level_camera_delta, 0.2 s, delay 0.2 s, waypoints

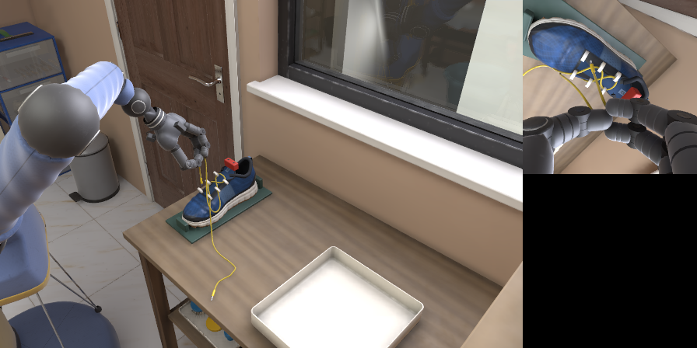R -189 748 1111, 56 80 19, 19 -35 92, 0, tips 0 -9 157, 15 4 159, -15 5 159. Base. Camera 961, -1 59 81, 100 2 0

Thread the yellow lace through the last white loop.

R499507498499499500501t500505497i500496498m500496498 B500500500
